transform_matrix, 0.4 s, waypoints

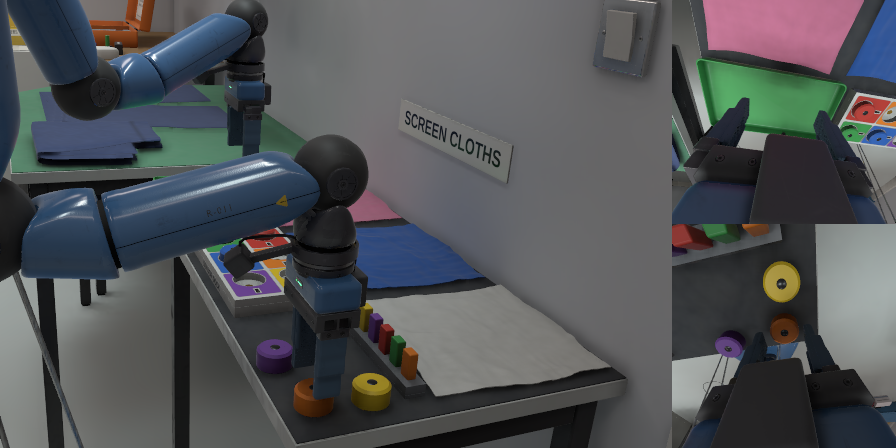R 400 -229 46, 0 1 -100, 2 -100 -1, 54. L 492 407 130, 0 0 -100, 0 -100 0, 94. Base. Camera 127 -882 472, 38 86 -34, 92 -38 7
right matrix: 1.000 0.016 -0.002 0.400 0.016 -1.000 0.007 -0.229 -0.002 -0.007 -1.000 0.046; gripper: 0.054
left matrix: 1.000 0.000 0.000 0.492 0.000 -1.000 0.000 0.407 0.000 0.000 -1.000 0.130; gripper: 0.094
base: 0.000 0.000 0.000

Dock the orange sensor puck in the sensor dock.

right matrix: 1.000 0.016 0.000 0.400 0.016 -1.000 0.003 -0.229 0.000 -0.003 -1.000 0.026
